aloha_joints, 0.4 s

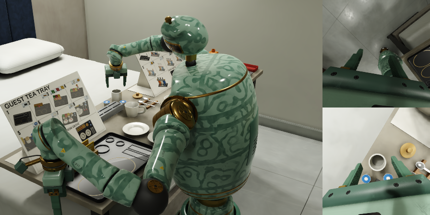R joints 113 49 -123 62 -114 78 53, 634 -509 96, 18 -30 -94, -86 -51 0, 78. L joints -34 75 68 113 149 -148 93, 329 531 198, 0 0 -100, 38 -93 0, 70. Torso joints 243. Base. Camera -199 1261 903, 28 -85 -44, -95 -31 0
[-0.601, 1.306, 1.189, 1.981, 2.600, -2.590, 1.620, 0.64, 1.975, 0.848, -2.142, 1.078, -1.987, 1.359, 0.918, 0.71, 0.243, 0.000, 0.000, 0.000]

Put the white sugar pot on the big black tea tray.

[-0.600, 1.306, 1.188, 1.980, 2.599, -2.589, 1.620, 0.64, 1.946, 0.843, -2.134, 1.064, -1.982, 1.335, 0.927, 0.71, 0.243, 0.000, 0.000, 0.000]
